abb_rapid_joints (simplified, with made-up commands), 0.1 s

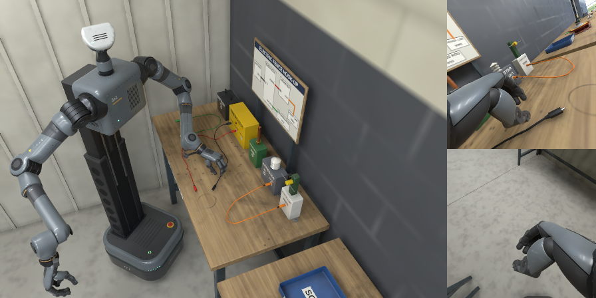R joints -33 52 22 93 50 -63 103, 310 -678 963, 47 33 -82, -30 -81 -50, 23, tips 17 27 123, 25 66 125, 6 67 124, -13 40 67. L joints 13 48 -64 101 -38 -50 110, 519 135 929, 40 -11 -91, -91 -11 -39, 23, tips 17 -27 124, 25 -67 125, 6 -67 125, -13 -40 67. Torso joints 844. Base. Camera 1123 -969 2246, -34 65 -68, 89 45 -1
T_ROB_R: MoveAbsJ [-33.4,52.2,21.7,93.3,50.2,-63.3,103.5], v10, fine, tool0;
T_ROB_R: g_MoveTo 23.4;
T_ROB_R: Set_thumb [16.5,26.8,123.3];
T_ROB_R: Set_index [25.3,66.4,124.6];
T_ROB_R: Set_middle [5.6,66.9,124.0];
T_ROB_R: Set_ring [-13.1,40.3,66.5];
T_ROB_L: MoveAbsJ [12.6,47.7,-64.5,100.5,-38.4,-49.5,110.0], v10, fine, tool0;
T_ROB_L: g_MoveTo 23.1;
T_ROB_L: Set_thumb [16.8,-27.1,123.5];
T_ROB_L: Set_index [25.3,-66.6,124.6];
T_ROB_L: Set_middle [5.6,-66.8,124.5];
T_ROB_L: Set_ring [-13.1,-40.1,66.5];
Set_torso [843.6];
Set_base [0.0,0.0,0.0];

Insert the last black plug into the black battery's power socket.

T_ROB_R: g_MoveTo 23.2;
T_ROB_R: Set_thumb [16.5,26.9,123.3];
T_ROB_R: Set_index [24.9,66.3,124.6];
T_ROB_R: Set_middle [5.6,66.8,124.0];
T_ROB_R: Set_ring [-13.4,40.8,66.2];
T_ROB_L: MoveAbsJ [12.7,47.7,-64.5,100.4,-38.4,-49.3,110.0], v10, fine, tool0;
T_ROB_L: g_MoveTo 23.3;
T_ROB_L: Set_thumb [16.3,-26.6,123.8];
T_ROB_L: Set_index [25.4,-66.6,124.6];
T_ROB_L: Set_middle [5.6,-66.6,124.5];
T_ROB_L: Set_ring [-13.2,-40.0,66.6];
